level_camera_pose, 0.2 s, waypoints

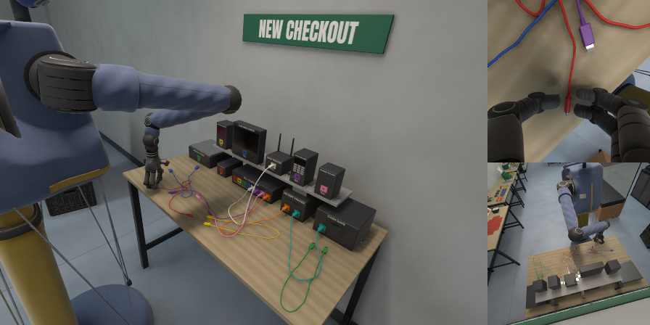R -433 765 1196, 0 100 0, -14 0 -99, 21, tips 0 -24 159, 15 19 160, -15 19 160. Base. Camera 787, 3 45 89, 100 -6 0
R392691549500600500486500401021t500500500i500500500m500500500 B500500500

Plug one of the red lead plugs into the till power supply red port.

R393694549500600500485500401019t500502500m500499500
